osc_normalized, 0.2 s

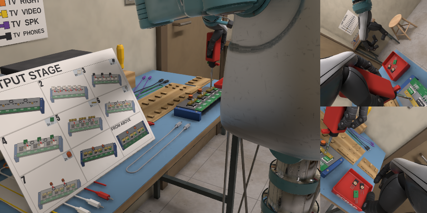R 481 -355 157, 0 0 -100, 94 35 0, 14, tips 17 27 106, 17 68 107, 6 43 74. L 484 -178 197, 21 -2 -98, -37 92 -10, 34, tips 5 -12 123, 26 -59 125, 3 -64 126. Base. Camera -370 697 453, 75 -54 -37, -59 -81 -1

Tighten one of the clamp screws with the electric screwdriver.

[0.000, 0.000, 0.000, 0.000, 0.000, 0.000, 0.72, 0.000, 0.000, 0.000, 0.000, 0.000, 0.000, 0.000, 0.000, 0.000, 0.000, 0.000, 0.000, 0.000, 0.000, 0.000, 0.60, 0.000, 0.000, 0.000, 0.000, 0.000, 0.000, 0.000, 0.000, 0.000, 0.000, 0.000, 0.000]
